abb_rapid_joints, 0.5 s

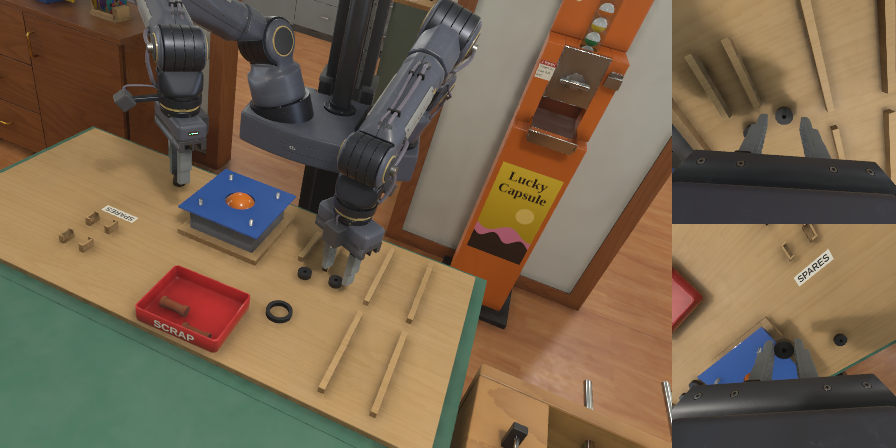R joints 28 52 58 80 -61 84 -99, 548 -208 122, 0 0 -100, -70 -71 0, 25. L joints -14 60 -7 61 -15 64 -20, 614 110 52, 0 0 -100, 60 80 0, 41. Torso joints 537. Base. Camera 1283 116 634, -81 -3 -59, -17 97 18
T_ROB_R: MoveAbsJ [28.1,51.7,57.6,79.8,-61.1,83.5,-99.4], vmax, fine, tool0;
T_ROB_R: g_MoveTo 24.7;
T_ROB_L: MoveAbsJ [-13.9,59.7,-7.2,60.6,-14.8,64.2,-19.7], vmax, fine, tool0;
T_ROB_L: g_MoveTo 41.4;
Set_torso [536.7];
Set_base [0.0,0.0,0.0];

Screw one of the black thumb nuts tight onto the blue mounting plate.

T_ROB_R: MoveAbsJ [26.0,57.5,63.5,78.1,-66.7,88.0,-151.7], vmax, fine, tool0;
T_ROB_R: g_MoveTo 0.1;
T_ROB_L: MoveAbsJ [-13.9,59.6,-7.3,60.7,-14.8,64.1,-19.7], vmax, fine, tool0;
